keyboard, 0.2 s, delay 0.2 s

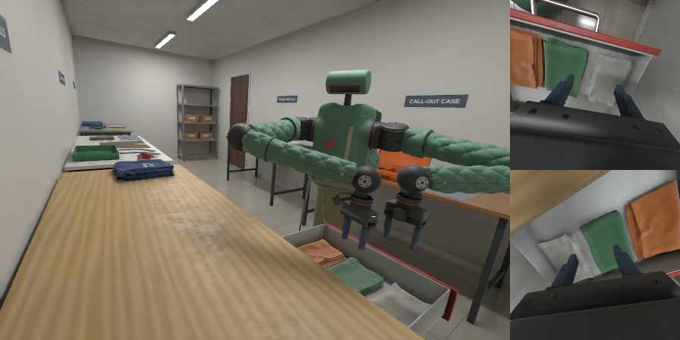R 349 396 713, -7 100 -6, -35 4 94, 65. L 500 382 710, 0 100 0, 55 0 -83, 75. Base. Camera 1264, 1 24 97, 100 -6 0

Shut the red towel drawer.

R> d8 r1 w31 k2 e6 j1 x5 L> d3 r12 s7 z4
